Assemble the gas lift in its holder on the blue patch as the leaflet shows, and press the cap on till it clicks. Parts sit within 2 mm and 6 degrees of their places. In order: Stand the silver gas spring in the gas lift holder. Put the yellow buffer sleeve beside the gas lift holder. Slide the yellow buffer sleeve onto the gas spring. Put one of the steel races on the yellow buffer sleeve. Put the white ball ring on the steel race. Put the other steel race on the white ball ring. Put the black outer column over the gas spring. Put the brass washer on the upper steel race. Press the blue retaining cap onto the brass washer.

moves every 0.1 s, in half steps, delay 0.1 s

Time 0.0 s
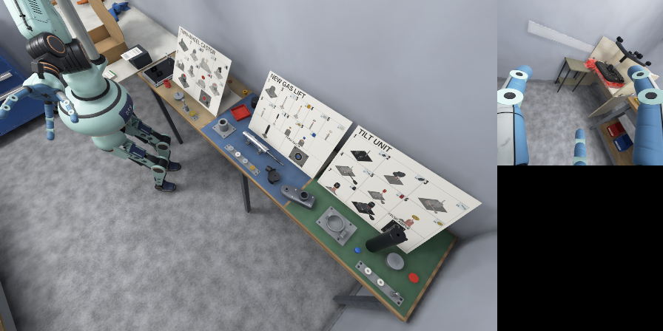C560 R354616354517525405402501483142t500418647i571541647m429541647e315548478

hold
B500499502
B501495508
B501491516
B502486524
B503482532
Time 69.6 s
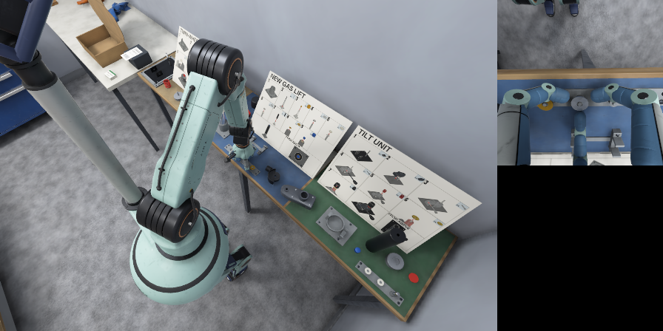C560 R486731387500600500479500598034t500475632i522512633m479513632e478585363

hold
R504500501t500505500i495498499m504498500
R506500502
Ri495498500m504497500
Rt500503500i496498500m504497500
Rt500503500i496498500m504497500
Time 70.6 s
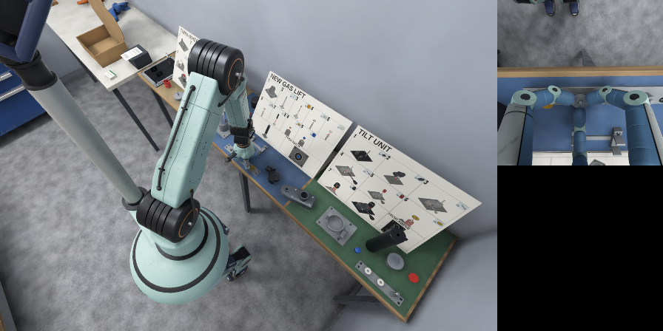C560 R487730387500600500479500598019t500483633i515509633m485508633e478585363

Rt500501498i494496496m506496496
Rm505497497
R500496500i495498498
R498468503504500498500
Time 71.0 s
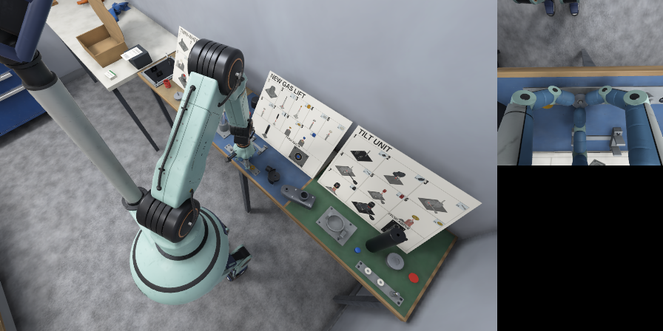C560 R487730387500600500479500598018t500483632i515508632m485508632e478585363

R494436513510500497500i495498497
R484416526515500493500
R477410540517500493500
R474408548519500494500
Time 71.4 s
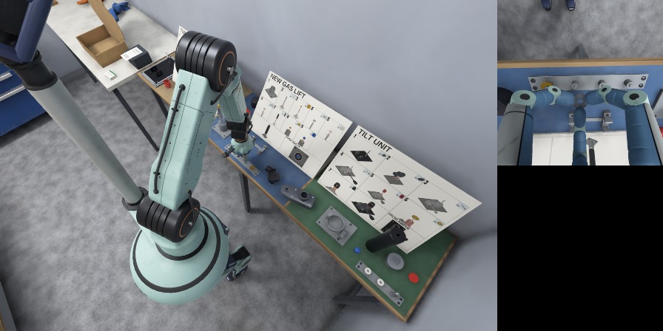C560 R486721389502600505479496598018t500483632i515508633m485508632e473575356

R474410548519500494500
R475410549521500495500
R474410548521500495500
R474410548518500496500
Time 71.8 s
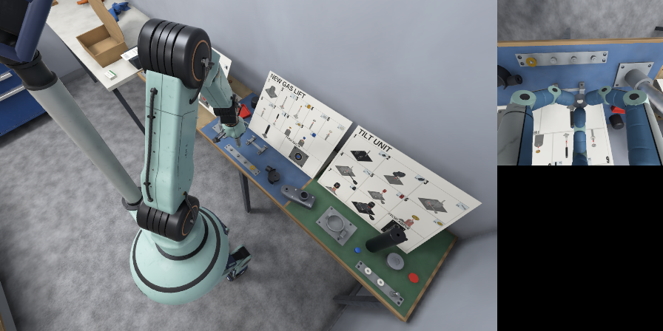C560 R479698401507597521478481596018t500483632i515508632m485508632e464563344

R475410549516500499500
R477410550
R476410551499498504500
R473414559487498508500
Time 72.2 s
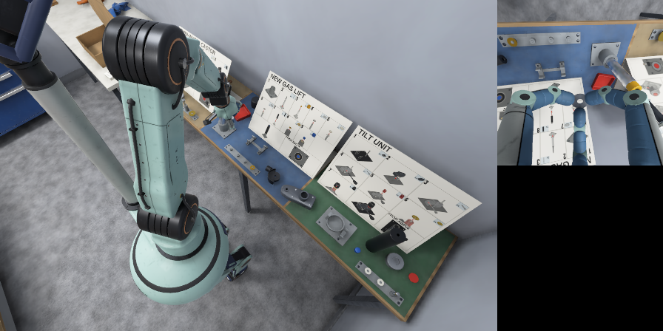C560 R474680411509594531478471593018t500483632i515508632m485508632e458556333

R467422567477500508500
R462442578471500509500
R460460587469500510500
R463482579471500506500i495498497m504499499
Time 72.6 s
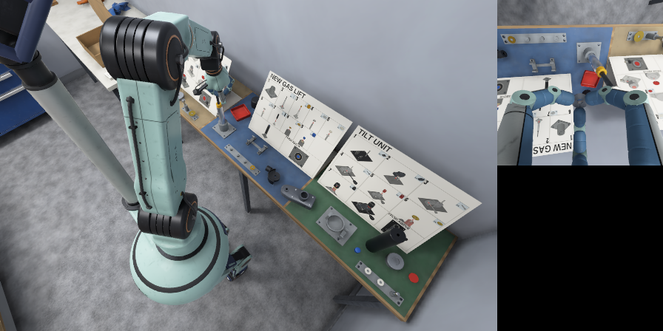C560 R466661426503598517479484596017t500483632i515508632m486507632e456558339

R470498562478500504500
R482504536488500504500
R492502514496500502500
hold
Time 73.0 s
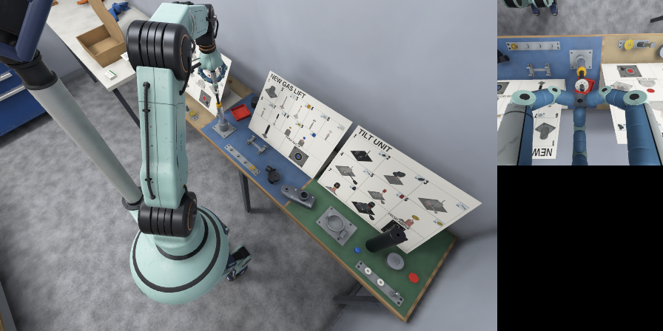C560 R459659439500600500479500598017t500482632i515508632m486507632e454569356

hold
hold
R500518500
R498532499
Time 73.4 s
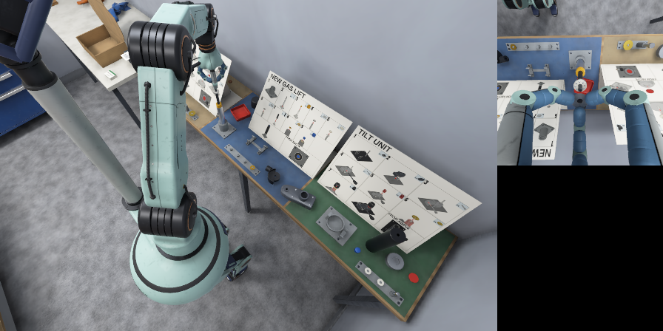C560 R459659439499600500479500598017t500482632i515508632m486507633e454570356

R498530499
R498520499
R500516500
R500516500
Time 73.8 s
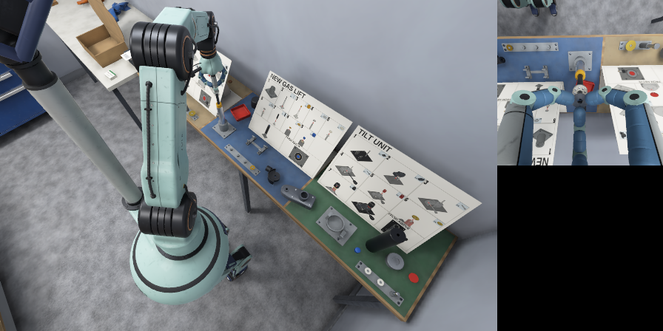C560 R459665439499600500479500598017t500482632i515508632m486507633e454571358

R500518500
R500520500
R500514500
hold
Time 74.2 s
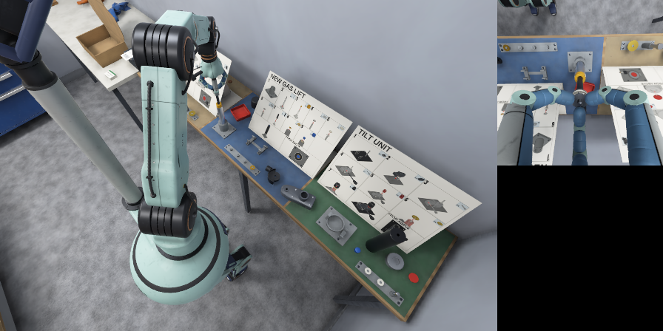C560 R459669439499600500479500598017t500482632i515508632m486507633e454572359

hold
hold
hold
hold
hold
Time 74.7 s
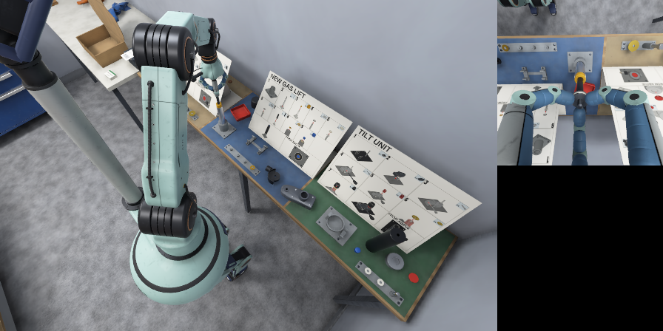C560 R459669439499600500479500598017t500482632i515508632m486507633e455572359

hold
hold
hold
hold
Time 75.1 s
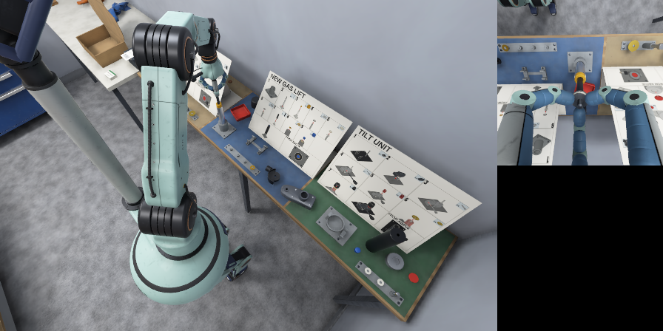C560 R459669439499600500479500598017t500482632i515508632m486507633e455572359

Rt500501499i497499498m502500499
Rt500499500i499500500m501500500
Rt500498500i502501500m498501500
Rt500496500i504502500m496502500
Rt500490501i510506500m489506500
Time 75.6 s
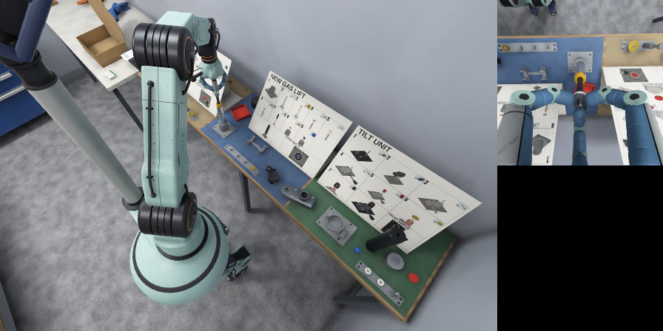C560 R459669439499600500479500598018t500481632i515508632m485507633e455572359

Rt500486502i513508502m486508502
Rm490507502
hold
hold
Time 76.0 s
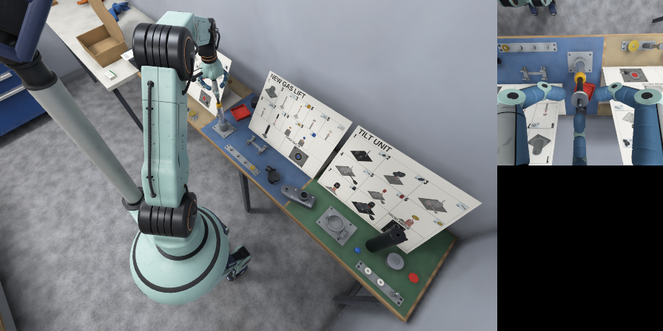C560 R459669439499600500479500598046t500468634i527515634m473515634e455572359

Rm499501500
R502480497
R506448495
R523442475504500498500
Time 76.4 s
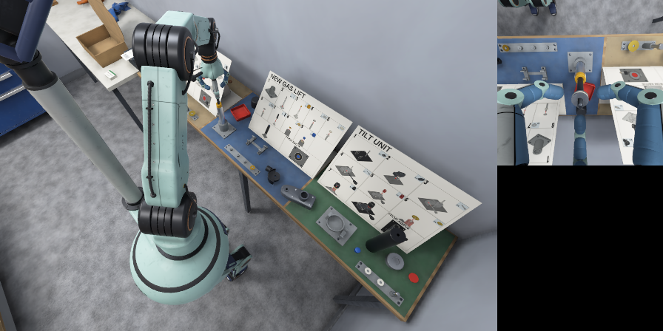C560 R459668439499600500479500598051t500466634i529517634m471517634e455571359

R549472444512500496500
R569496424523500495500
R575504418530500492500
R572506419531500488500
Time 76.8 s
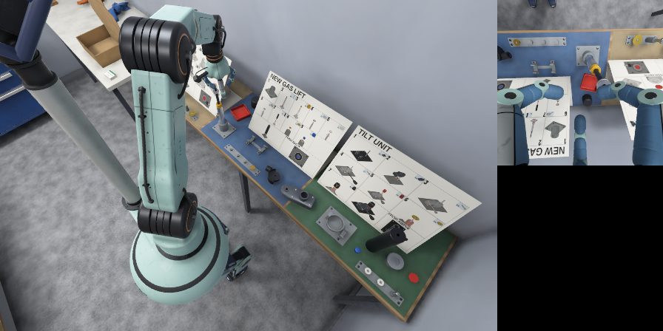C560 R469661429502599510479490597051t500466634i529517634m471517634e457561344

R572508419530500485500
R572508419527500482500
R571508420521502481500
R571508420516502482500
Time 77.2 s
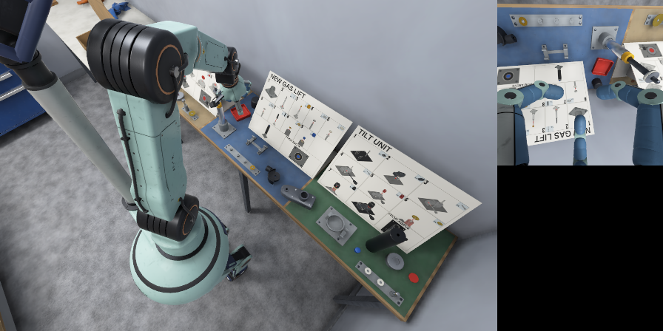C560 R486662412512594533477470593051t500466634i529517634m471517634e458553324

R573508422506502485500
R573506424496504488500
R576506424493504490500
R574508423489502492500
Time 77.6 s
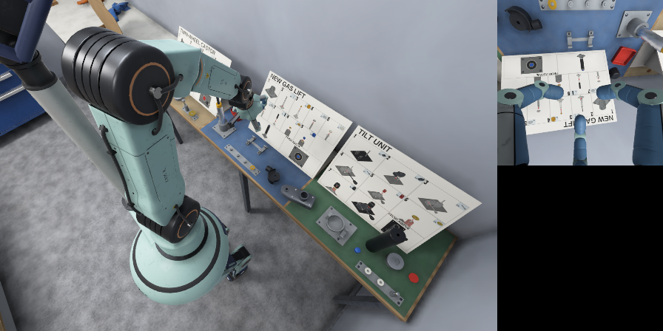C560 R502663395523589539474467591051t500466634i529517634m471517634e456550313

R573508424489504492500
R573506424489504492500
R576506424489504492500
R577508422489504492500
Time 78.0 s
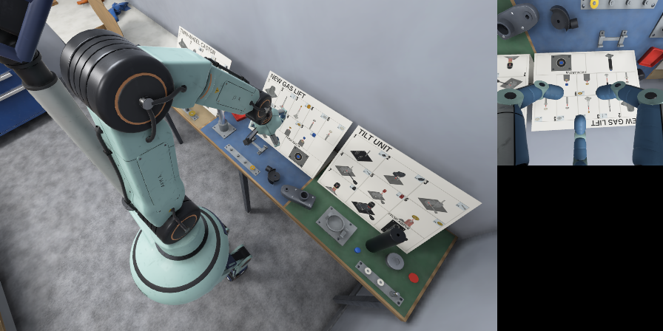C560 R518665378529590532474475593051t500466634i529517634m471517634e456549311

R576508424489504492500
R577508422489502492500
R576508424490502493500
R576508424489504495500
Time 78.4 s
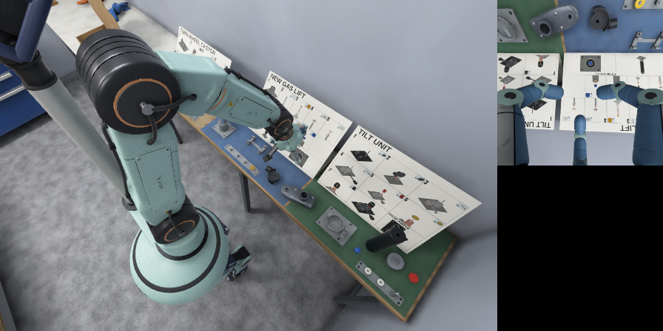C560 R535666361535590525475484595051t500466634i529517634m471517634e460550311

R577508422487504494500
R577506422490504493500
R576508424490504493500
R576508424490502493500
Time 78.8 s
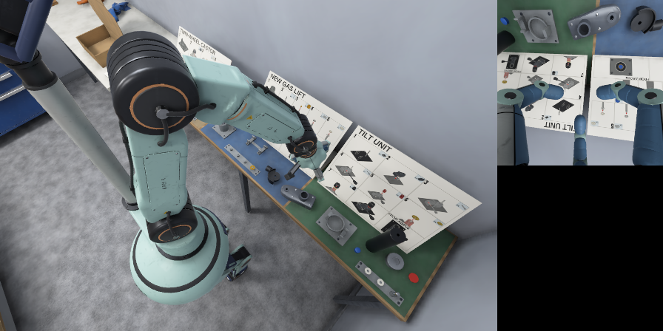C560 R552668344540590517477492597051t500466634i529517634m471517634e467552311

R576508424491502491500
R577508422490502493500
R576508424490504500500
R577508422489504509500
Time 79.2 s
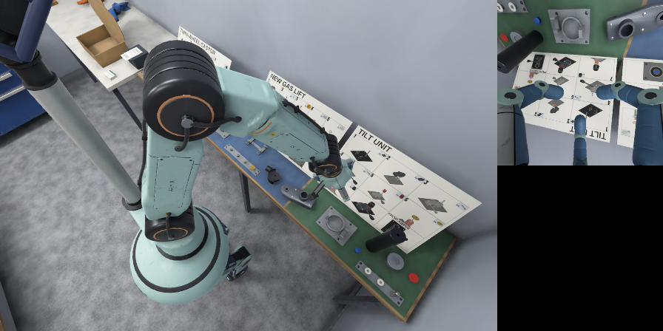C560 R568669327545589511478499597051t500466634i529517634m471517634e477555310

R578508425488502516500
R578506425490502525500
R579506423491502530500
R580506422493500534500
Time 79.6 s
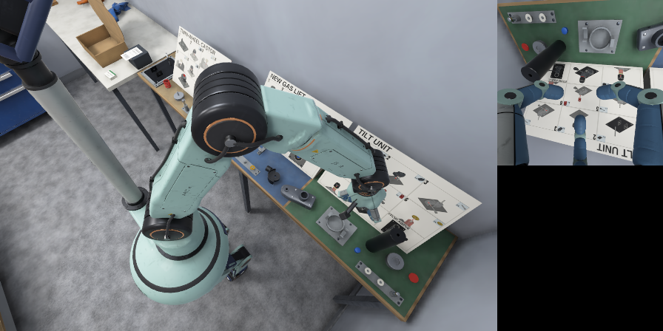C560 R583671312536593504479504598051t500466634i529517634m471517634e493562307

R579508423496500534500
R573506432498500530500
R560504442500500524500
R539502462501500516500
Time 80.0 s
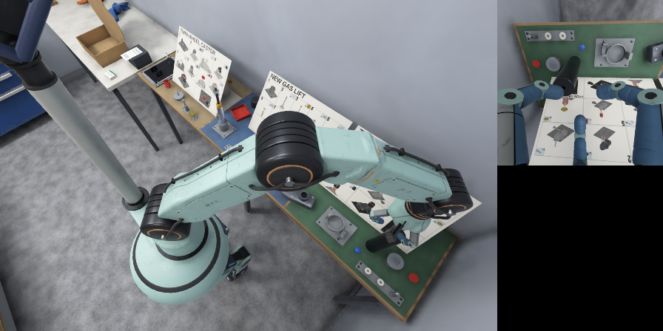C560 R601673293508600500478502598051t500466634i529517634m471517634e515581300

R517500483500500507500
R505498496
hold
hold
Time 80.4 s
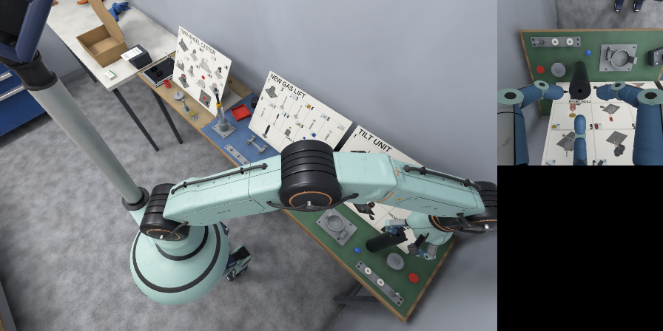C560 R606673288500600500478500598051t500466634i529517634m471517634e522591296

hold
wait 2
R500500503
hold
hold
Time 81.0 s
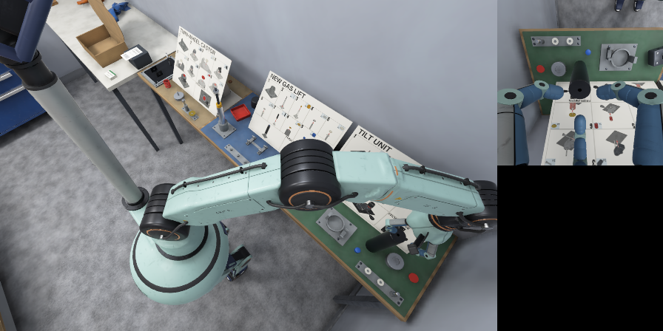C560 R606673288500600500478500598051t500466634i529517634m471517634e522591296

hold
R510526507
R518548513
R515552510
R507544505
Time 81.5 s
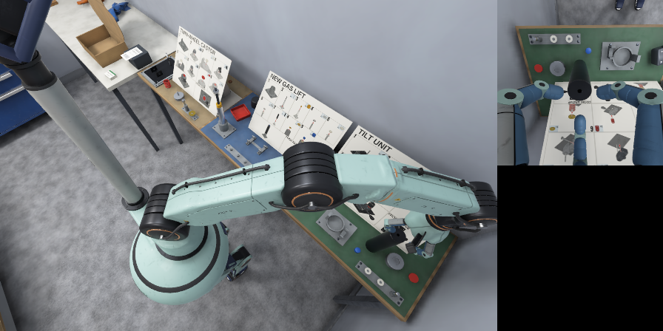C560 R608677289500600500478500598051t500466634i529517634m471517634e524595297

R500538500
R500536500
R500538500
R500534500
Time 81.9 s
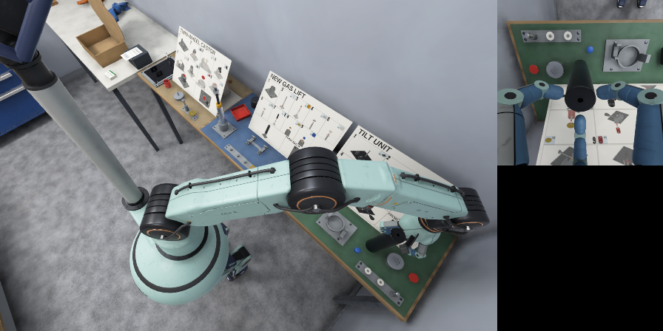C560 R609687290500600500478500598051t500466634i529517634m471517634e526599297

R500520500
hold
R500502500
hold
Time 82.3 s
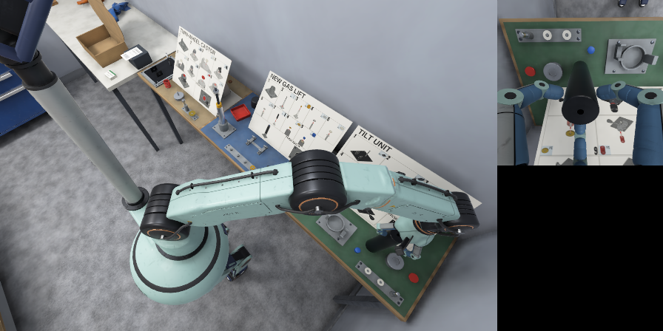C560 R609692290500600500478500598051t500466634i529517634m471517634e527601297

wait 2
Rt500506498i496498498m504498498
hold
Rt500504499i496498499m504498499
Rt500497501i499499499m501499499
Rt500504498i489494494m511494494
Rt500513493i480489487m520489487
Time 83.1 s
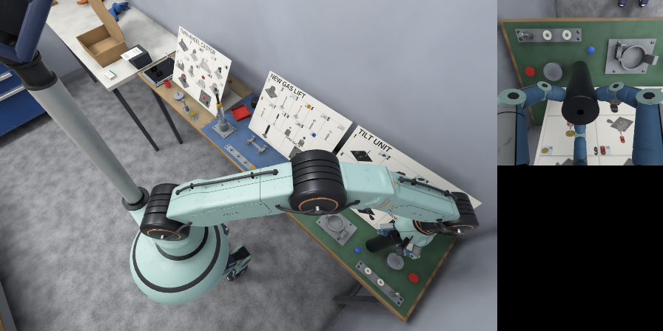C560 R609692290500600500478500598045t500469633i526515633m474515633e527601297

Rt500519490i475486482m525486482
Rt500518491i476487483m524487483
R499480502
R494450505
R479432522
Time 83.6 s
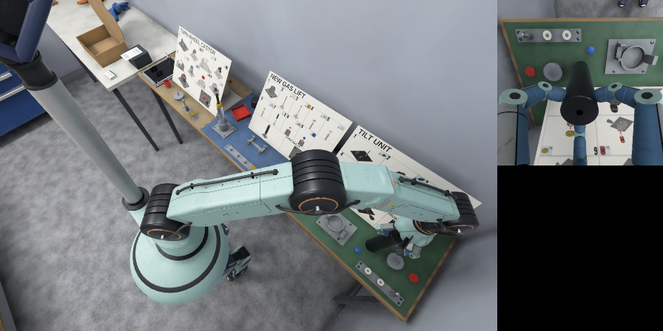C560 R609691290500600500478500598041t500471633i525514632m475514632e527600297

R458430546
R442438564
R436444570
R435448571
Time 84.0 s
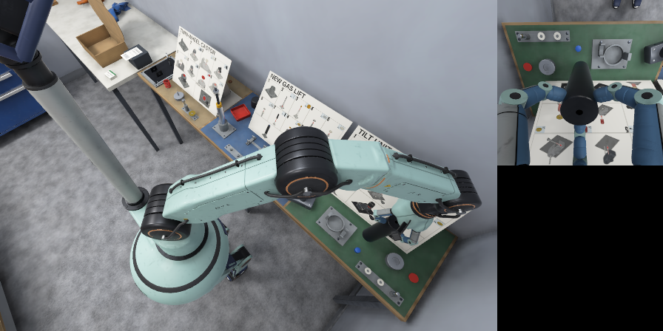C560 R601677299501600500478501598041t500471633i525514632m475514632e518586302

R436450570
R434450569
R433450570
R434450573
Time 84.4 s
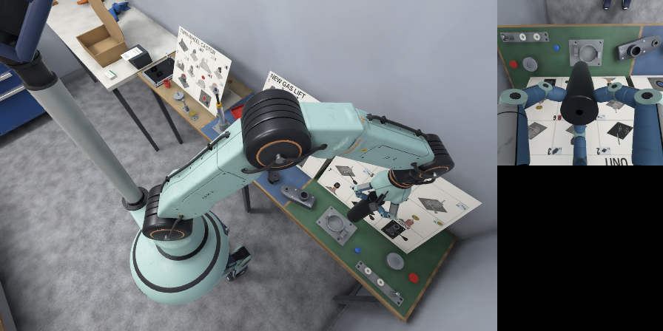C560 R587667314501600500478501598041t500471633i525514632m475514632e505572309

R432452575
R434456573
R434458573
R431460574
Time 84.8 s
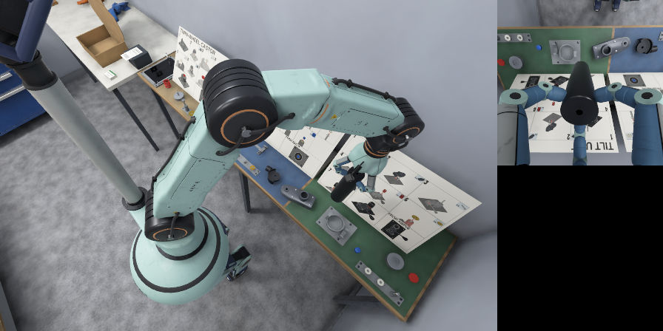C560 R572657330501600500478501598041t500471633i525514632m475514632e492563314

R430462575
R432466575
R431468576
R431470576
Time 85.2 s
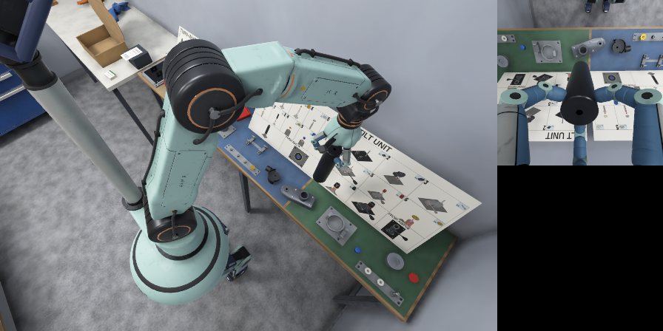C560 R556649347501600500478501598041t500471633i525514632m475514632e480557317

R428472577
R430472578
R431474576
R430476575
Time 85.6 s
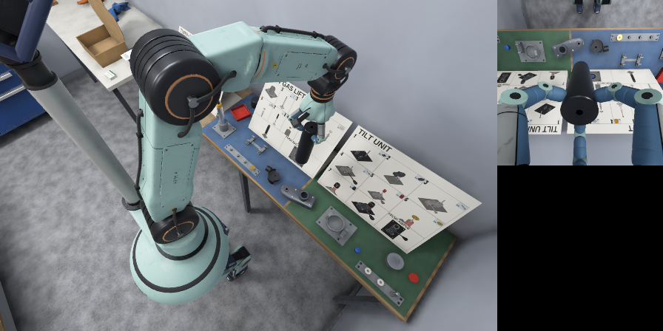C560 R543644361501600500478500598041t500471633i525514632m475514632e471554318

R430476575
R430476578
R431476576
R430474578
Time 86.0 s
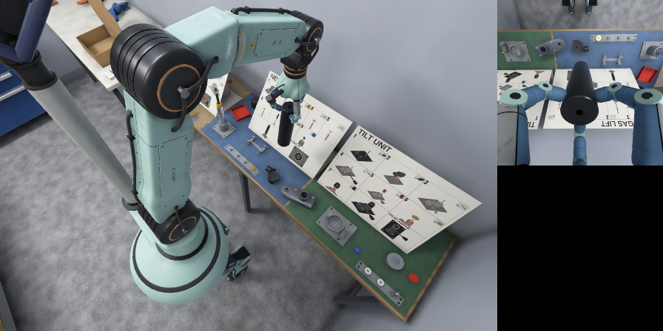C560 R525638380500600500478500598041t500471633i525514632m475514632e466553320

R431476576
R430476578
R430476578
R430474578
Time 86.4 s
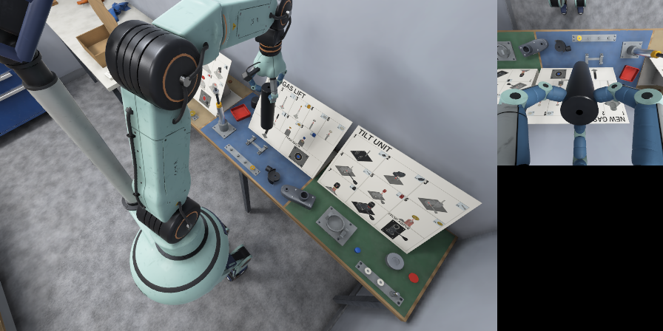C560 R509633397500600500478500598041t500471633i525514632m475514632e464554325

R430476578
R428476577500500500500
R428476577t500518490i477487485
R430476578
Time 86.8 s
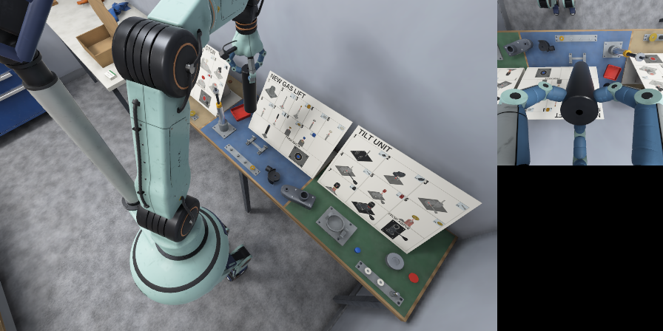C560 R493628414500600499478501598041t500471633i525514632m475514632e462557334

R431476576
R431476576
R428476577
R436478570
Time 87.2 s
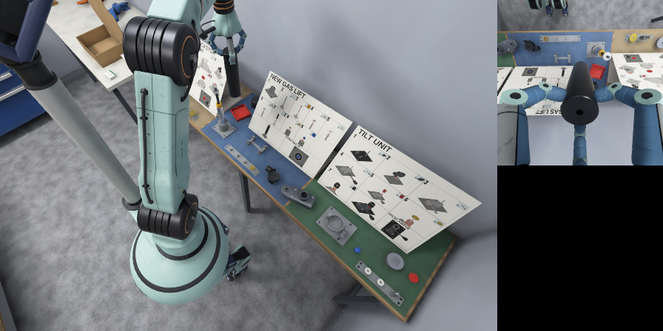C560 R477623431500600499478501598041t500471633i525514632m475514632e459563347

R447482558
R465488539
R484492518
hold
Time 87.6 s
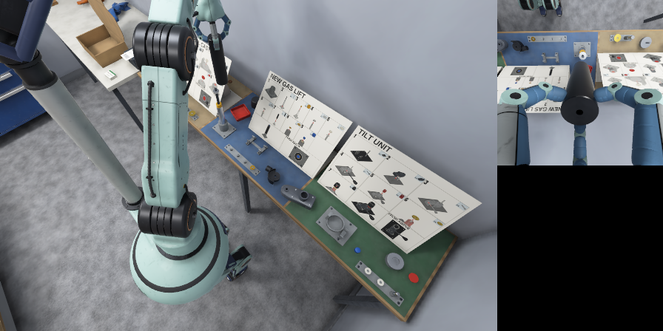C560 R466619444500600499478501598041t500471633i525514632m475514632e455572359

hold
hold
R498498499
hold
R490500490
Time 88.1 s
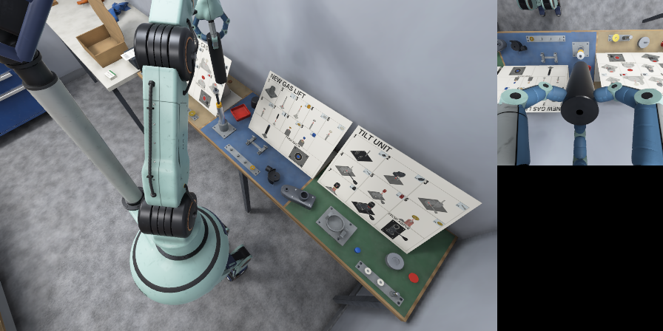C560 R465619444500600500478500598041t500471633i525514632m475514632e455572360

R471502475
R463512469497502500500
R472530478
R487546491
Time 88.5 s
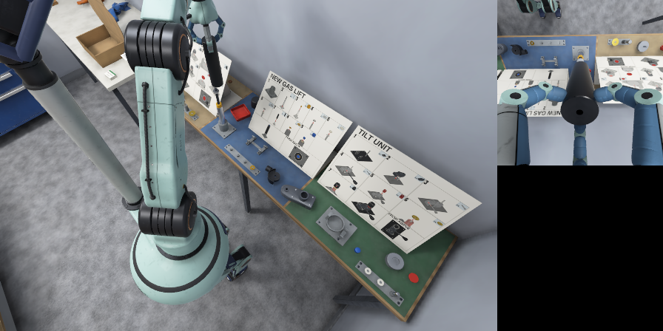C560 R460621440500600499479501598041t500471633i525514632m475514632e453568355

R497552498
R501558498
R501564498
R500568500
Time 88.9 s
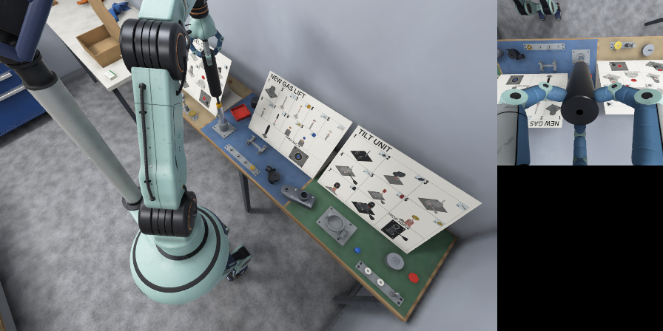C560 R458633439500600498479502598041t500471633i525514632m475514632e453567353

R500570500
R500572500
R498570499
R500570497
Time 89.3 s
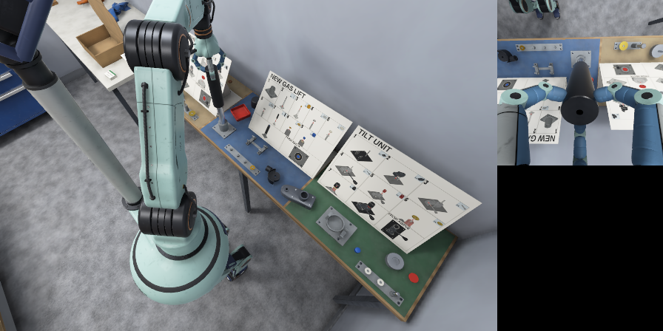C560 R459649439500600498479502598041t500471633i525514632m475514632e453568355

R498570499
R500560500
R500546500
R500532497
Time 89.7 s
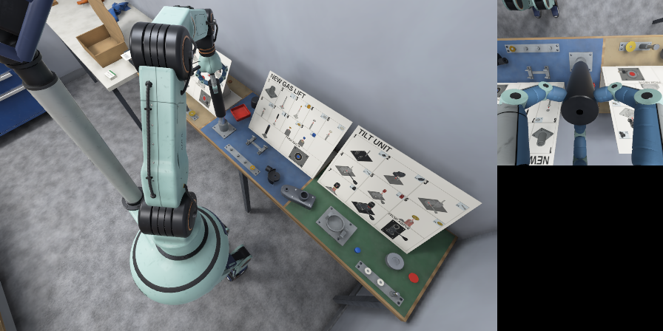C560 R458664439500600498479502598041t500471633i525514632m475514632e454571359

R500524500
R500524500
R500524500
R500516497t500518489i476487484m524488484
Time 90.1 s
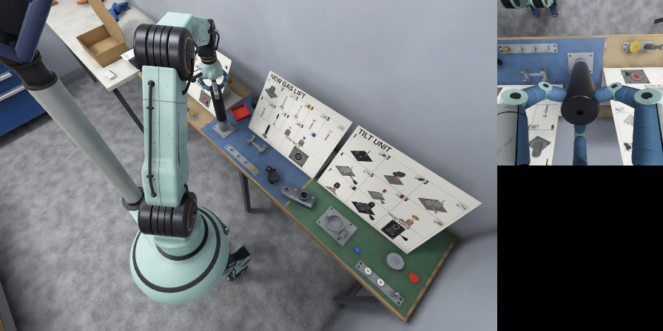C560 R458671439500600499479501598041t500471633i525514632m475514632e454573361

R500506500
R500498500
hold
hold
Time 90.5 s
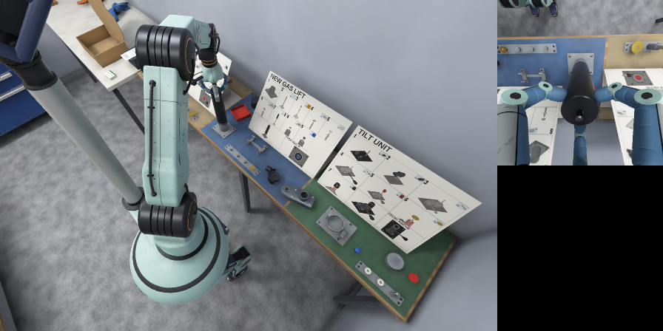C560 R458674439500600499479501598041t500471633i525514632m475514632e454574361

R500500500t500509495i487493493m513493493
Rt500500501i499500500m501500500
Rt500498500i502501500m498501500
Rt500496501i503502502m497502502
Rt500496501i503502503m497502503
Ri502501502
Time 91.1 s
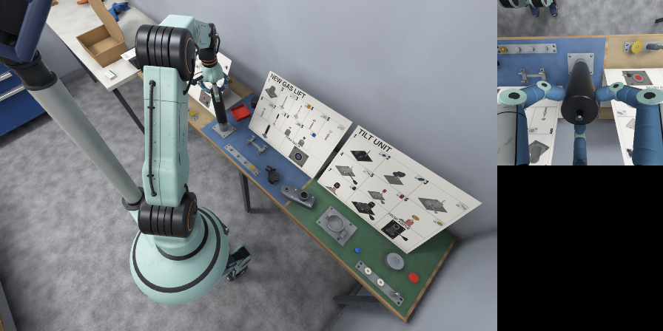C560 R458674439500600499479501598046t500469633i527515633m473515633e454574361

Rm499501501
hold
R500480500
R500446500i501501500
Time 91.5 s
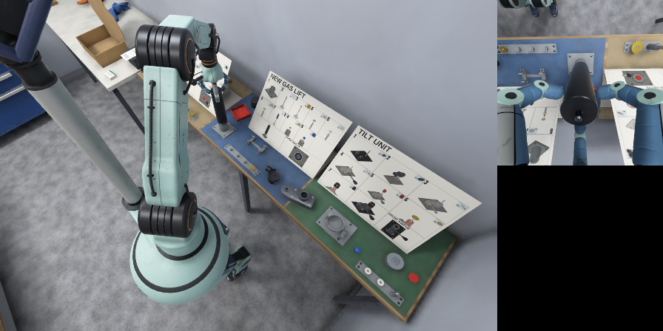C560 R458674439500600498479502598051t500466634i529516635m471517635e454574361

R509426484506498499500
R524434456514498498500
R538458429522500496500
R547486413529500494500
